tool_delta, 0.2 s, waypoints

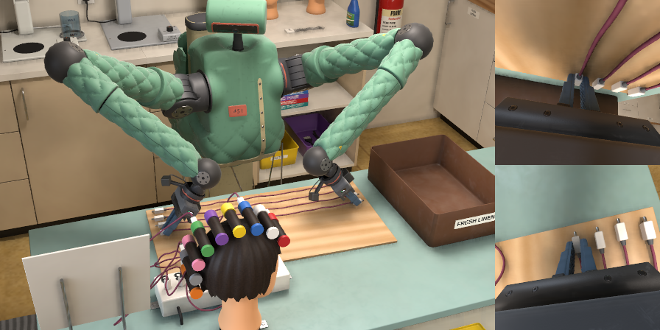R -229 1187 1591, -55 82 -15, -27 0 96, 12. L 338 1187 1747, 62 77 17, -27 0 96, 12. Base. Camera 1210, 0 52 85, 100 0 0

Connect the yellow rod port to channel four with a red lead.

R500500501500500500488 L501500501500500500488 B500500500
